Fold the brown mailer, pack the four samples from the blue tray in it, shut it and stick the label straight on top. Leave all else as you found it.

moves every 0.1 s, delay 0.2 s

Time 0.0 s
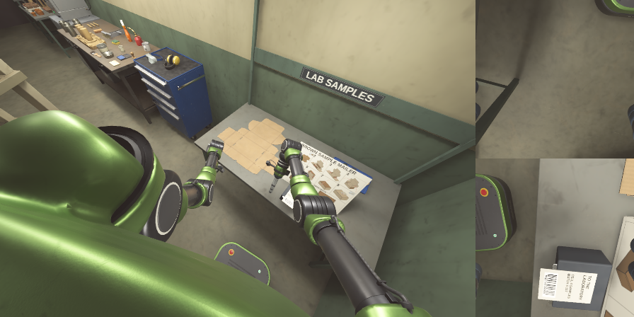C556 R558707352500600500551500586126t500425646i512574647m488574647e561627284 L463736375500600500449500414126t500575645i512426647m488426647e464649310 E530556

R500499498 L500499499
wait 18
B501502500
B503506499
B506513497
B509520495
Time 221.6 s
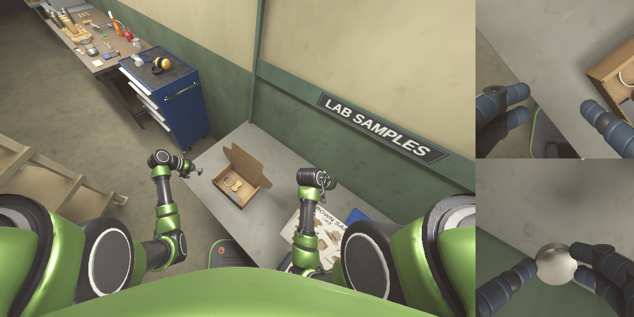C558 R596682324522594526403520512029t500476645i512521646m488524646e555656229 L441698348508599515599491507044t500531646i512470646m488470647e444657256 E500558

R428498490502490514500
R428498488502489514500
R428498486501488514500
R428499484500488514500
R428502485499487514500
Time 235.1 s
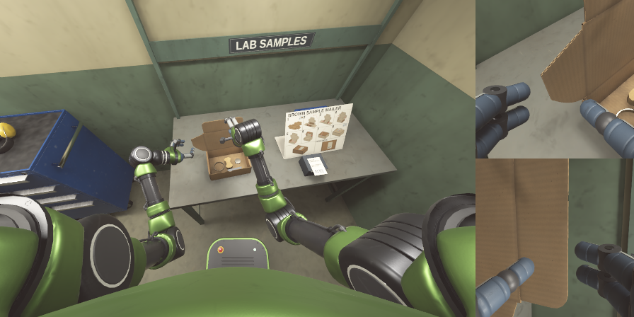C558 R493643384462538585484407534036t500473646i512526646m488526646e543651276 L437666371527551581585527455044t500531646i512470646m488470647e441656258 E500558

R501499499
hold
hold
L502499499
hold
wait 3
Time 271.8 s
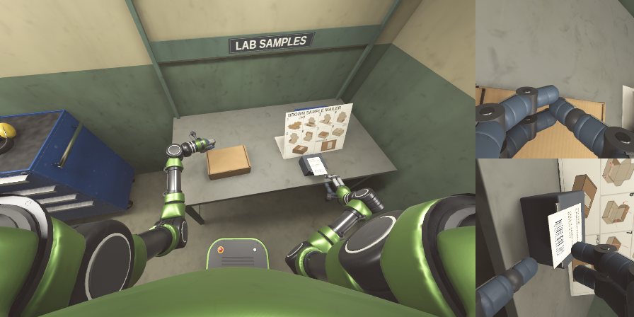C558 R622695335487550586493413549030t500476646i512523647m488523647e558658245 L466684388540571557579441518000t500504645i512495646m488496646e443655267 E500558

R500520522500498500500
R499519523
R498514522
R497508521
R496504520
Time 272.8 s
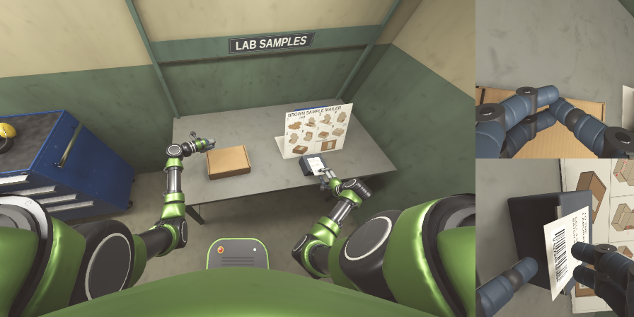C558 R621703350486550585492413549030t500476646i512523647m488523647e564657251 L466684388540571557579441518000t500504645i512495646m488496646e443655267 E500558

Rt500506500i500495500m500495500
Rt500506500i500495500m500495500
Rt500506500i500495500m500495500
Rt500506500i500495500m500495500
Rt500506500i500495500m500495500
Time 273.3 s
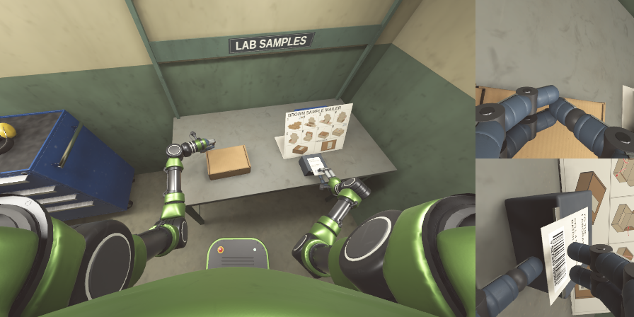C558 R621703350486550585492413549021t500481646i512519647m488519647e565657252 L466684388540571557579441518000t500504645i512495646m488496646e443655267 E500558

Rt500506500i500495500m500495500
Rt500506500i500495500m500495500
Rt500506500i500495500m500495500
Rt500505500i500495500m500495500
Ri500495500m500495500
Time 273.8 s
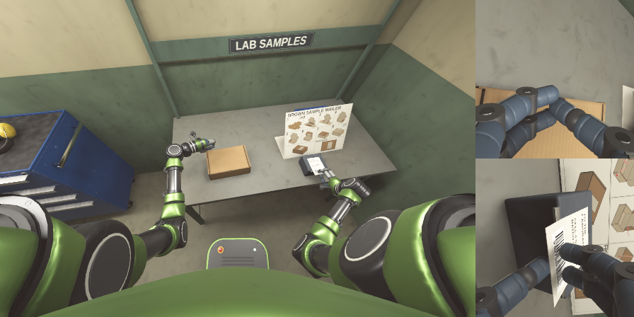C558 R621703350486550585492413549006t500490646i512512647m488512647e565657252 L466684388540571557579441518000t500504645i512495646m488496646e443655267 E500558

Rt500501500i500499500m500497500
Rt500511494i500493496m500493496
Rt500521488i500485493m500486493
Rt500527482i500479489m500480489
Rt500525484
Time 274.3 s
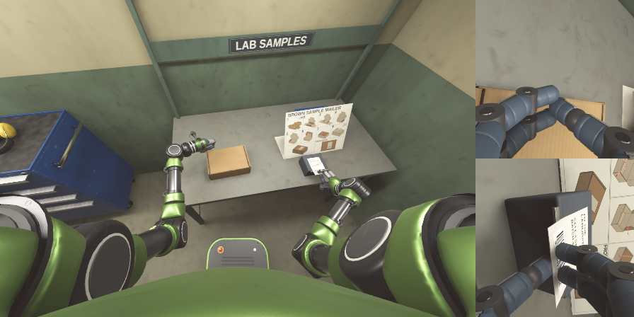C558 R621703350486550585492413549000t500493646i512509647m488509647e565657252 L466684388540571557579441518000t500504645i512495646m488496646e443655267 E500558

hold
Rt500523485
Rm500480490
R500498497
R500494496
R501490494
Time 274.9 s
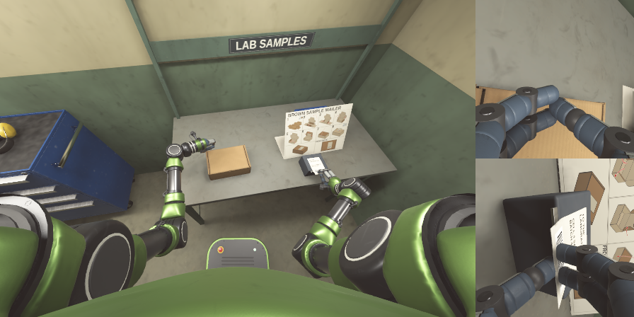C558 R621703350486550586492413549000t500496644i512508646m488508646e565657252 L466684388540571557579441518000t500504645i512495646m488496646e443655267 E500558

R501486490
R502482487
R502478486t500521487i500479489
R502473486
R502467487
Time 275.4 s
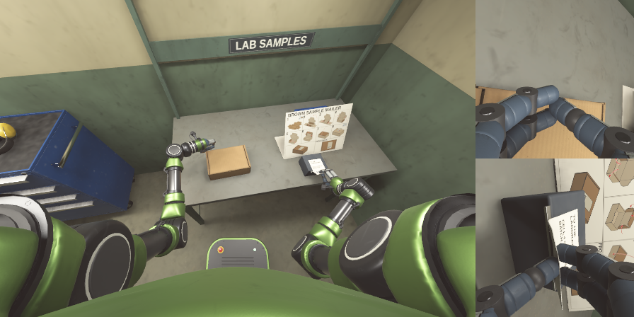C558 R621699348486550585492413549000t500497643i512508646m488508646e564657251 L466684388540571557579441518000t500504645i512495646m488496646e443655267 E500558

R501458490500499500500
R500449495
R489449502
R469459508500499500500
R449475512500498500500
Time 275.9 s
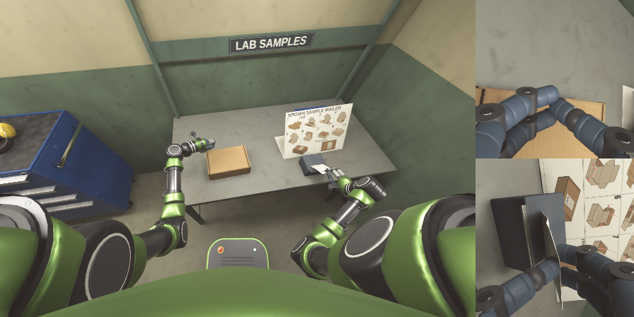C558 R622685344486550585491414550000t500497643i512508646m488508646e563657250 L466684388540571557579441518000t500504645i512495646m488496646e443655267 E500558

R436486513
R431493514t500521488m500479489
R429496514
R430498514
R430499513501498501500
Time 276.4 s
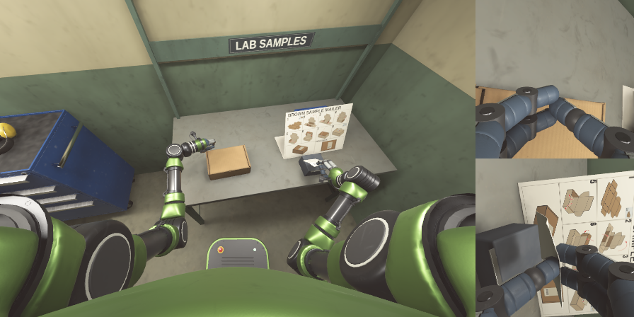C558 R604674349485551585490414550000t500497643i512508646m488508646e559657246 L466684388540571557579441518000t500504645i512495646m488496646e443655267 E500558

R431499514
R430500514 L500499499
R430500514
R430500514
R430500514t500520488i500478488
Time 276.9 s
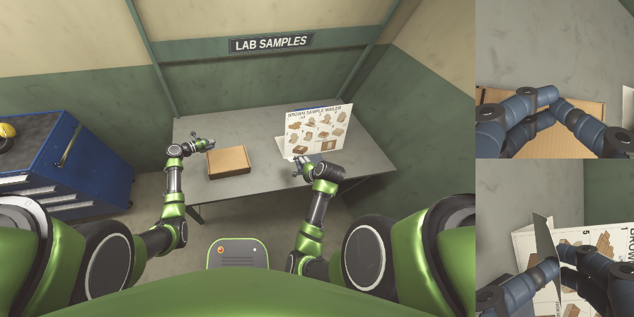C558 R578674354484550585490414549000t500497644i512508646m488508646e555657239 L466684388540571557579441518000t500504645i512495646m488496646e443655267 E500558

R430500514500498500500
R430501514
R430501514
R430501514
R430500514
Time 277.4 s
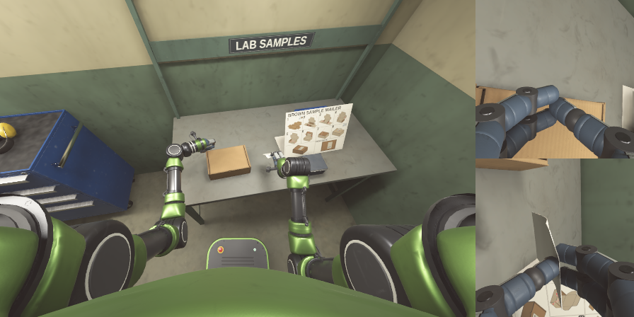C558 R547674361483550585489414549000t500497644i512508646m488508646e557657240 L466684388540571557579441518000t500504645i512495646m488496646e443655267 E500558

R430500514
R431500514
R430500514500498501500
R431500514
R430499514
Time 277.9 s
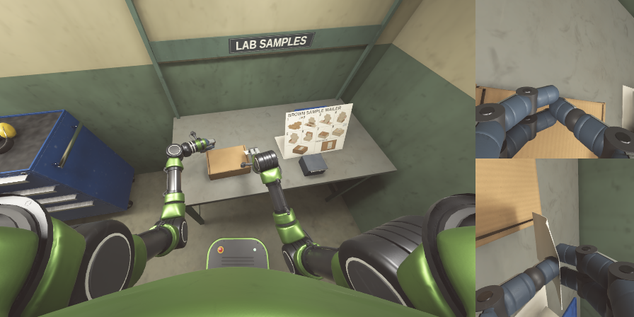C558 R519675368483550585489414549000t500497644i512508646m488508646e555657251 L466684388540571557579441518000t500504645i512495646m488496646e443655267 E500558

R431499514
R442499511500499500500
R463499506
Rt500520489m500479488
hold
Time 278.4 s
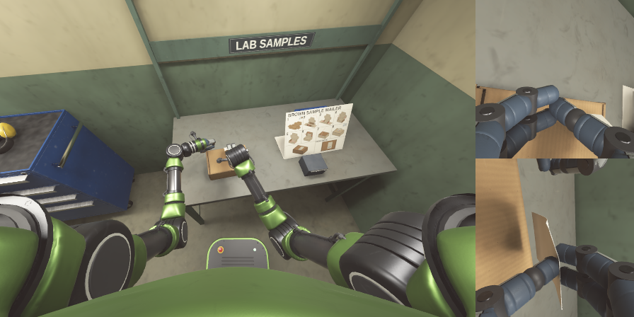C558 R494675373482550585489414549000t500497644i512508646m488508646e545654265 L466684388540571557579441518000t500504645i512495646m488496646e443655267 E500558

hold
hold
hold
hold
hold
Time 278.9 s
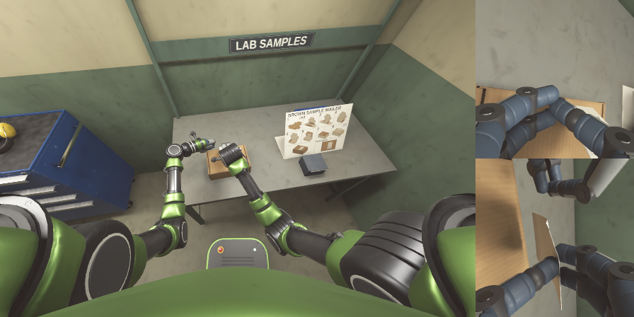C558 R487675374481550584489414549000t500497644i512508646m488507646e542654267 L466684388540571557579441518000t500504645i512495646m488496646e443655267 E500558

R502499499
hold
hold
Rt500519489i500477487
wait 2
R500507499
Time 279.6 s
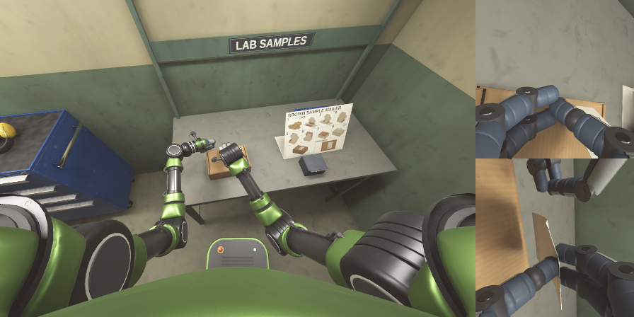C558 R487675374481550584489414549000t500497644i512508646m488507646e543654267 L466684388540571557579441518000t500504645i512495646m488496646e444655267 E500558

R499514499501500499500
R499519499
R499518498
R501516495500500499500
R503515491 L502500499
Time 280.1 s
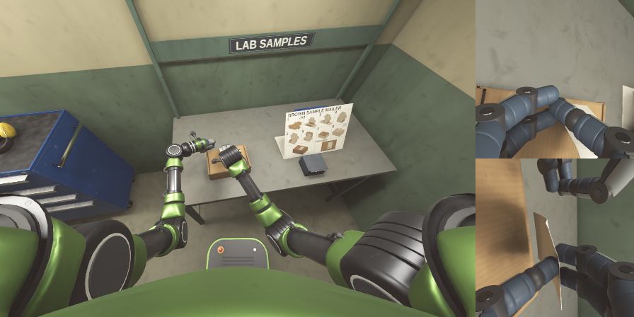C558 R487679374482550585488413549000t500496644i512508646m488507646e543654266 L466684388540571557579441518000t500504645i512495646m488496646e444655267 E500558

R504515487 L511503500
R504517484499500500500 L521507500500501500500
R504520483498500500500 L528510501
R504522483497500499500 L531511501
R503523485496499499500 L531511501500501500500
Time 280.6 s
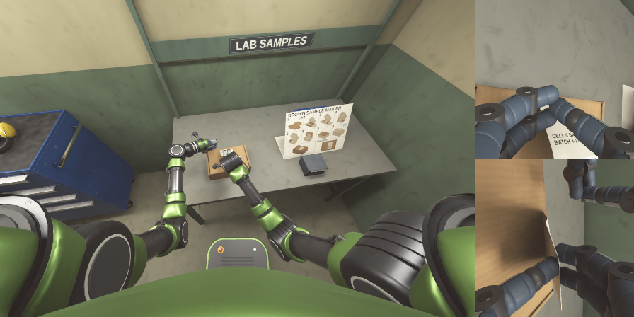C558 R488686371482551584487414549000t500496644i512508646m488507646e545655263 L470686388541571557579441518000t500504645i512495646m488496646e444655267 E500558

R503522488t500519490 L530512501
R502515492498500500500 L526515500500501500500
R501508495499500500500 L521517499
L515519498
L510518497
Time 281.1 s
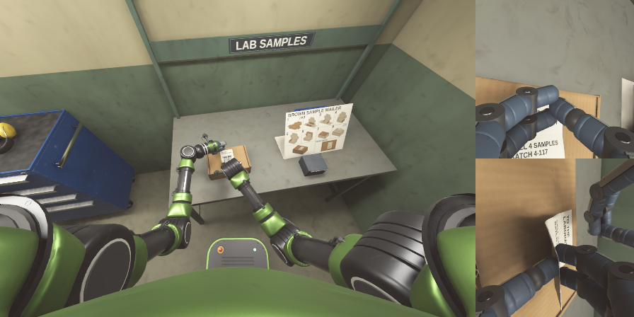C558 R489695366482554582486416552000t500496644i512508646m488507646e547656259 L481691389541572556579441517000t500504645i512495646m488496646e446655268 E500558

L506517497
L503515496
L501510497
hold
Lt500498499m500501500
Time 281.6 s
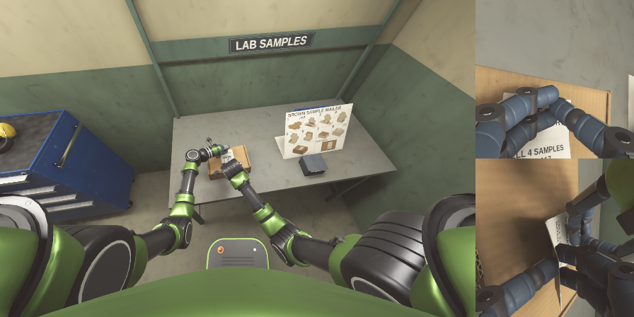C558 R489695366482554582486416553000t500496644i512508646m488507646e547656259 L485698388541571557579441517000t500504645i512495646m488496646e447655268 E500558

hold
hold
Rt500510496i500488494m500489495 L501503501t500498499
Rt500501500i500499500m500499500 L500503503
Rt500498500i500501500m500502500 L500503506m500499501
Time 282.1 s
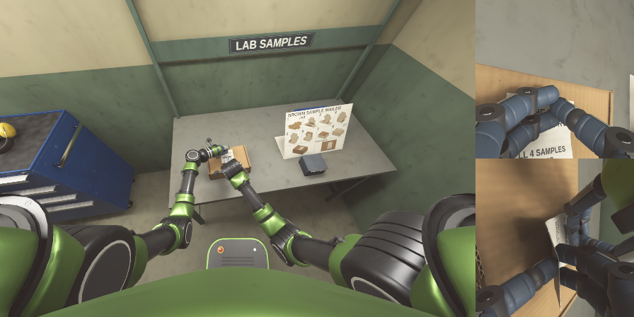C558 R489695366482554582486416553000t500496644i512508646m488507646e547656260 L485698388541571557579441516000t500505645i512495646m488498645e447655269 E500558

Rt500497500i500503500m500503500 L499503507t500498499
Rt500496499i500504499m500504499
R501500499t500490500i500507500m500507500 Lt500499499
R503500491t500488500i500505500m500505500 Lm500497501
R506499481t500488501m500504501
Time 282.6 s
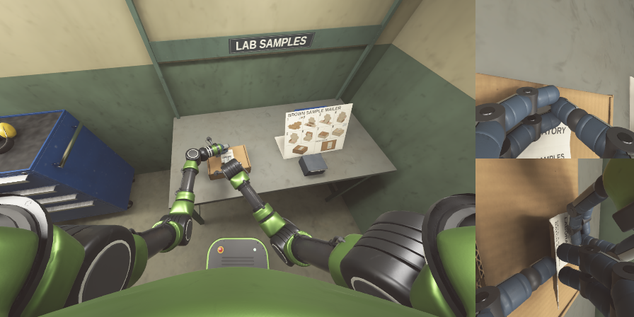C558 R489695366482554582486416553002t500493644i512511646m488511646e547656260 L484699390541572556579441517000t500506645i512495646m488500645e447654271 E500558

R511496472t500491501 L502502494
R517490466 L503502486i500501500m500496501
R526482461t500498500 L505502479t500498499
R534474460t500503500 L505502475
R540469459t500505500 L506502473
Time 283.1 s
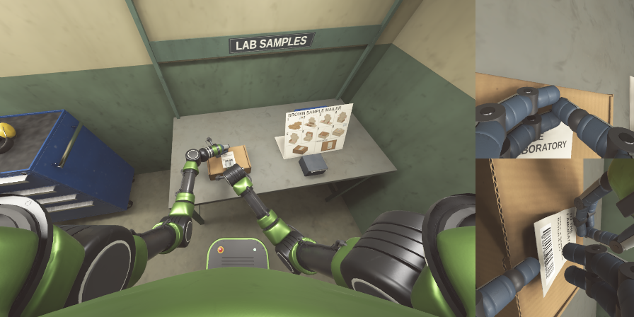C558 R492694357482555582486416553021t500478645i512515646m488515646e551657253 L485699388541572556579441517000t500506645i512496646m488499645e447654269 E500558

R542468460 L506502471t500499499m500497501
R543467460 L507502469
R541469462 L507502466m500497501
R529477472 L507502465
R516487484 L507502464
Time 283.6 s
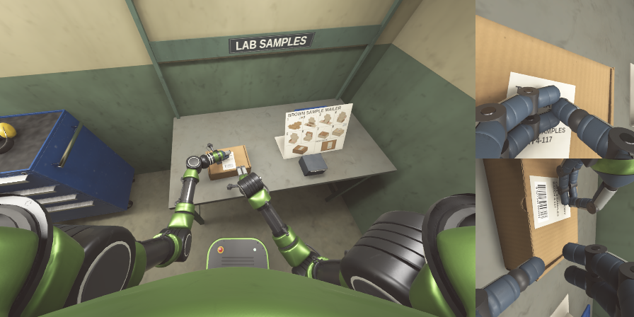C558 R508682341482555582486416553016t500483645i512515646m488515647e562657238 L487699378541572557579441517000t500506644i512496646m488498645e447656259 E500558

L507502465
L507502468
L505502476
R500500499
hold
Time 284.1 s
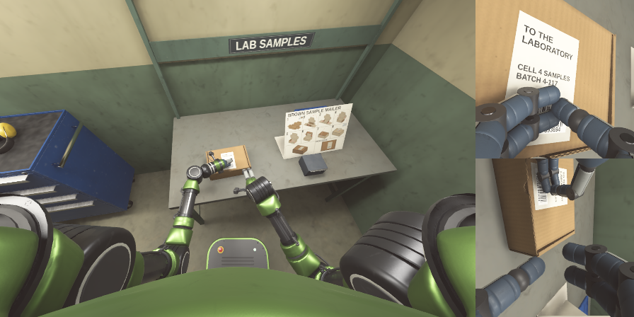C558 R514677336482554582486416553016t500483645i512515646m488515647e567656231 L489699365541572557579441517000t500506644i512496646m488498645e447658247 E500558

hold
hold
L498487497
L493473495m500497501
L483462493t500506501i500495501m500492502
L472460490t500517502i500484501m500481502
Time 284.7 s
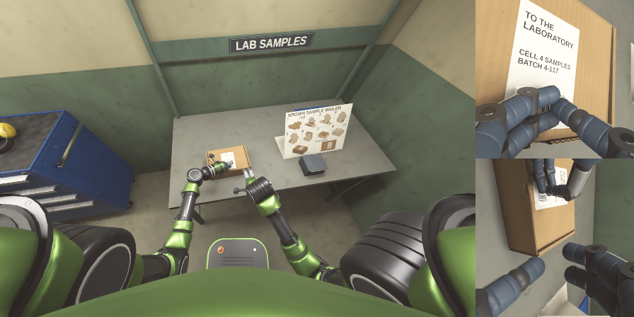C558 R514677336482554582486416553016t500483645i512515646m488515647e567656231 L490699363541572556579441517000t500506644i512496646m488497645e447658243 E500558

L460462487t500522501i500479501m500476501
L450465485t500520500i500481500m500480500
L444467484t500511500
L441468484
L441468483t500501500i500497500m500499500
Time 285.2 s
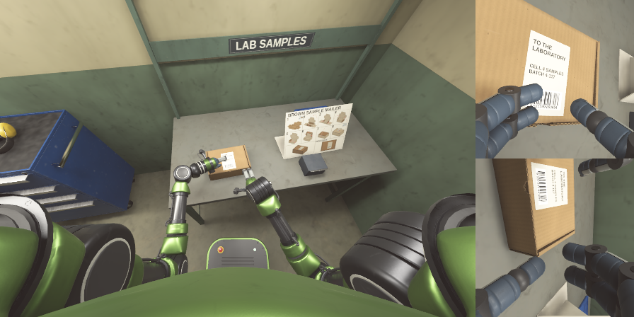C558 R513677336482554582486416553016t500483645i512515646m488515647e567656231 L478684359541571556579441517032t500526646i512478647m488476647e447657239 E500558

L444469484
L460477488
L477487493t500499500m500501500
hold
hold
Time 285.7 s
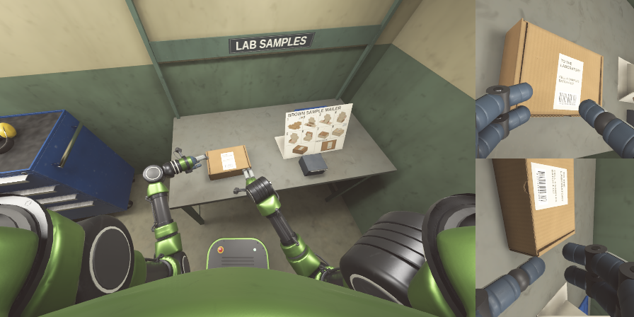C558 R514677336482554582486416553016t500483645i512515646m488515647e567656231 L456672353541571557579441517041t500530645i512472647m488471647e449657240 E500558

hold
hold
R501497497t500492500i500509500m500509500 L499498499t500508500i500492500m500492500
R501495495t500483500i500518500m500517500 L498497499t500517500i500483500m500484500
R501494494t500479500i500521500m500521500 L496495498t500519500i500481500m500481500
R501493494i500516500m500516500 L496495498
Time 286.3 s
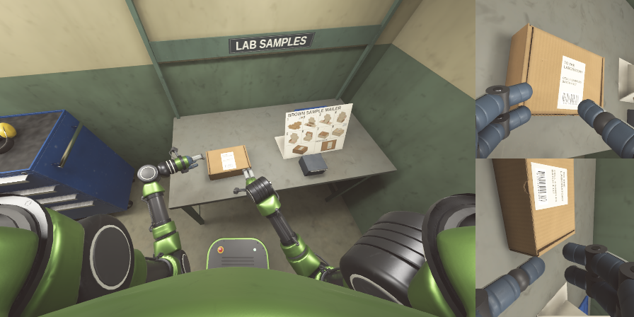C558 R514677336482554582486416553018t500482646i512517646m488517647e567656231 L454671353541572556579441517042t500530646i512471647m488471647e449657240 E500558

R501493494 L496495498
R502493494 L496495498
R502493493 L496495498
R502493493 L496495498
R501492494 L496495498
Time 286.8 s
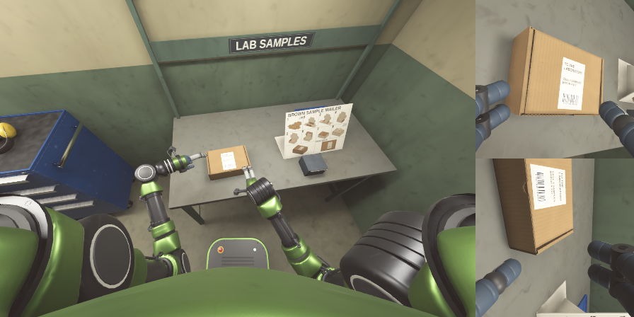C558 R514675334482554582486416553059t500461646i512537646m488537647e568656230 L452669353541572556579441517079t500549646i512453647m488452647e449657241 E500558

R501493494 L496495498
R501493494 L496495498
R502493493 L496495498
R502493493 L496495498
R502493494 L496495498
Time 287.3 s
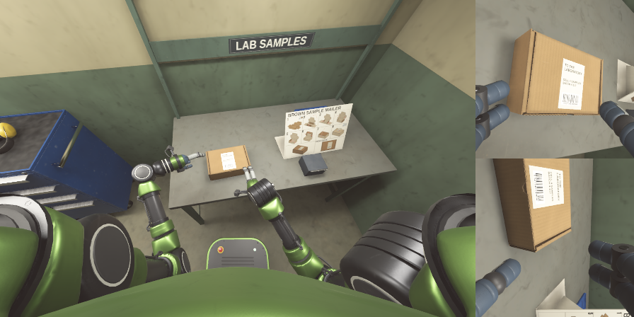C558 R514672332482554582486416553060t500461645i512538646m488538647e569655229 L450667352541571556579441517079t500549646i512453647m488452647e449657242 E500558

R501495495
hold
hold
L500499499
hold
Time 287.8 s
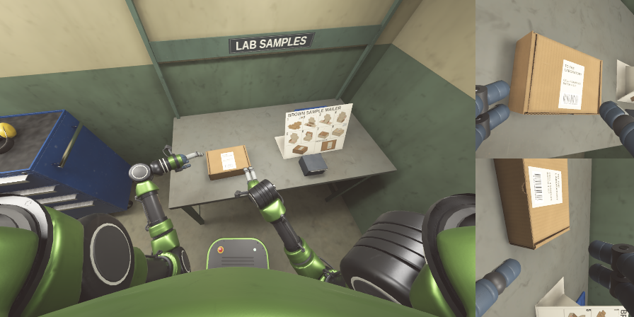C558 R515670330482554582486416553060t500461645i512538646m488538647e570655228 L449666352541571556579441517080t500549646i512453647m488452647e448657242 E500558

hold
hold
hold
hold
hold
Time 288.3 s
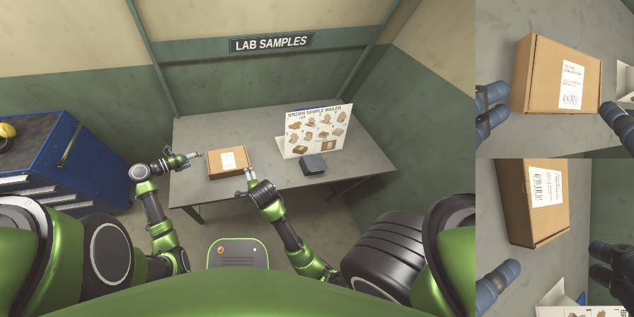C558 R515670330482554582486416553060t500461645i512538646m488538647e570655228 L449666352541572556579441517080t500549646i512453647m488452647e448657242 E500558

hold
hold
hold
hold
hold
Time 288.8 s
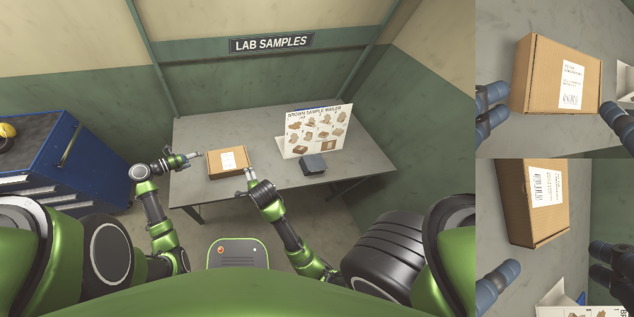C558 R515670330482554582486416553060t500461645i512538646m488538647e570655228 L449666352541572556579441517080t500549646i512453647m488452647e448657242 E500558

done
